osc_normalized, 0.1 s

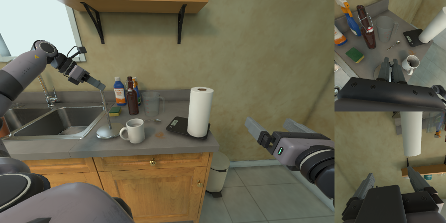R 531 46 1127, 79 61 0, -61 79 1, 94. L 352 669 1160, 72 -14 -68, -20 -98 0, 12. Camera 128 62 1303, 68 60 -43, 66 -75 0

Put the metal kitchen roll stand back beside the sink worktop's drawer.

[0.000, 0.000, 0.000, 0.000, 0.000, 0.000, -1.00, 0.000, -0.002, -0.012, 0.000, 0.000, 0.000, 1.00]
